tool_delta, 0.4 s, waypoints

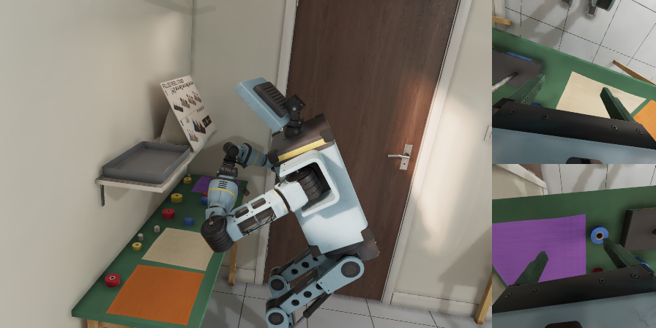R -39 751 1791, -2 100 0, 3 0 -100, 106. L -36 718 1332, -4 100 1, -2 0 -100, 107. Base. Camera 804, 3 33 95, 100 -9 0

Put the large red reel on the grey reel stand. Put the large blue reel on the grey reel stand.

R483515491498492487493 L450489511504483517493 B500500500
